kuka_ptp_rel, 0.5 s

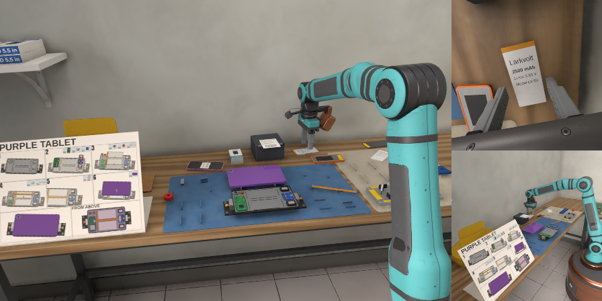R joints 0 14 95 0 70 89, 787 3 37, 0 0 -100, 100 2 0, 55. Base. Camera -385 520 614, 89 -13 -43, -16 -99 -5

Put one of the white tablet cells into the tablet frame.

PTP_REL {A1 -0.49, A2 0.39, A3 1.16, A4 0.00, A5 -1.55, A6 0.49}
